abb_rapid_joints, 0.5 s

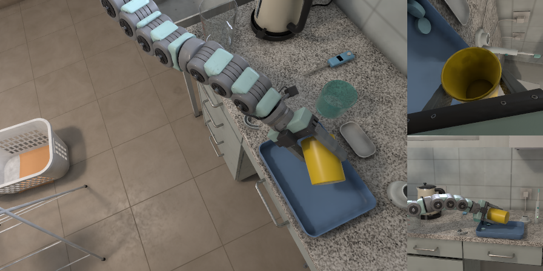R joints -33 15 6 14 13 -12 69, 868 381 89, 79 44 -42, 21 44 87, 74. Torso joints 401. Base. Camera 924 79 695, -38 8 -92, 41 91 -8
MoveAbsJ [-33.4,15.0,5.9,13.8,12.6,-11.7,69.0], vmax, fine, tool0;
g_MoveTo 74.4;
Set_torso [401.5];
Set_base [0.0,0.0,0.0];

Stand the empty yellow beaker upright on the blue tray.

MoveAbsJ [-26.5,15.4,2.9,16.1,13.0,-18.4,105.1], vmax, fine, tool0;
g_MoveTo 64.6;
